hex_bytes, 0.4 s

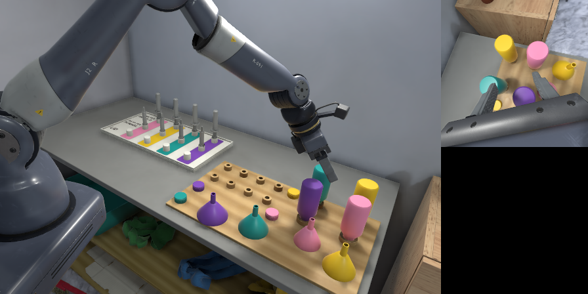R 280 388 636, 55 84 -3, -5 0 -100, 69. Base. Camera 1326, 2 47 88, 100 -4 0

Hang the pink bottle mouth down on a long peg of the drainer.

A3AAD89C970B85095B601800800800
